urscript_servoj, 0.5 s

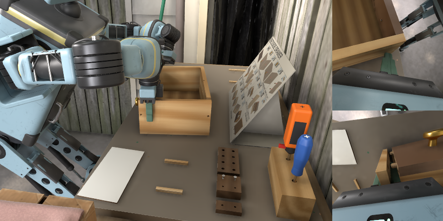R joints 138 36 -108 123 97 -76 83, 410 -131 92, 0 -1 -100, -2 100 -1, 15. L joints 89 65 -56 117 115 -86 111, 395 233 100, -27 -54 -80, -89 45 -1, 0. Torso joints 345. Base. Camera 529 -964 551, -7 88 -46, 100 8 0
servoj([2.4132, 0.6247, -1.8859, 2.1519, 1.6952, -1.3350, 1.4508]) # right
rq_move(221) # right
servoj([1.5482, 1.1424, -0.9779, 2.0338, 1.9987, -1.4931, 1.9354]) # left
rq_move(255) # left
set_torso([0.345])
set_base([0.000, 0.000, 0.0000])

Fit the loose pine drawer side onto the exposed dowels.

servoj([2.4113, 0.6072, -1.8810, 2.1518, 1.6865, -1.3293, 1.4712]) # right
rq_move(255) # right
set_base([0.000, 0.000, 0.0001])
